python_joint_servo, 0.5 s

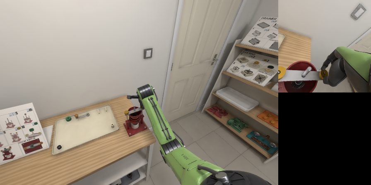R joints 32 17 96 -94 25, 608 -308 1050, 0 0 -100, 87 -49 0, 4, tips 3 33 123, 21 60 125, 6 44 71, -10 40 63. Torso joints 812. Base. Camera 128 -40 1581, 71 -36 -61, -46 -89 0
arm.servo_j([0.554, 0.300, 1.675, -1.647, 0.433])
arm.gripper.move(0.004)
arm.move_thumb(0.003, 0.033, 0.123)
arm.move_index(0.021, 0.060, 0.125)
arm.move_middle(0.006, 0.044, 0.071)
arm.move_ring(-0.010, 0.040, 0.063)
torso.move(0.812)
base.move(0.000, 0.000, 0.000)

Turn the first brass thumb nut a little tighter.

arm.servo_j([0.554, 0.303, 1.675, -1.650, 0.436])
arm.gripper.move(0.015)
arm.move_thumb(0.013, 0.026, 0.124)
arm.move_index(0.017, 0.068, 0.125)
arm.move_middle(0.006, 0.044, 0.072)
